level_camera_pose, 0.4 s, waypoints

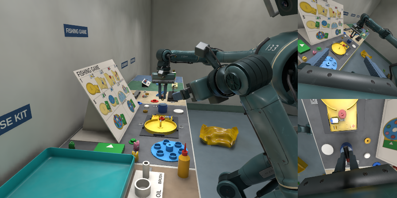R 74 285 961, 0 100 0, -100 0 -2, 13. L 132 136 536, -23 36 90, 90 -27 34, 110. Base. Camera 374, 0 30 95, 100 -1 0
R518571490500600500400500498013 L533534384477536590590473534110 B500500500

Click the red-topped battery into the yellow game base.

R518571482500600499418499443007
